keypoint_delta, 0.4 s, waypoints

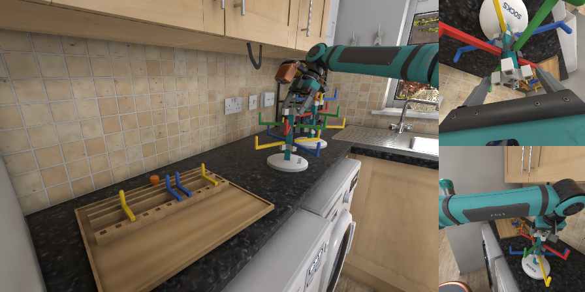R 289 127 835, -47 87 -17, 34 0 -94, 96. Base. Camera 363, -1 31 95, 100 2 0

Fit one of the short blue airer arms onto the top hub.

R510472503502500500500499500 B500500500
